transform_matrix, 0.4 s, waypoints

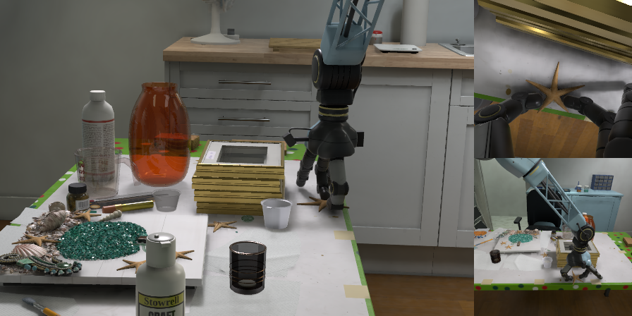R 804 -254 3, 1 0 -100, 84 -54 1, 33, tips 0 -29 158, 30 125 157, 0 28 160, -30 125 157. Camera -233 929 471, 72 -65 -23, -66 -75 2
matrix: 0.543 0.840 0.007 0.804 0.840 -0.543 -0.002 -0.254 0.002 0.007 -1.000 0.003; gripper: 0.033; thumb: 0.000 -0.029 0.158; index: 0.030 0.125 0.157; middle: 0.000 0.028 0.160; ring: -0.030 0.125 0.157

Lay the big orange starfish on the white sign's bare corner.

matrix: 0.543 0.839 0.007 0.805 0.839 -0.543 -0.002 -0.254 0.002 0.007 -1.000 0.003; gripper: 0.021; thumb: 0.000 -0.024 0.158; middle: 0.000 0.019 0.160
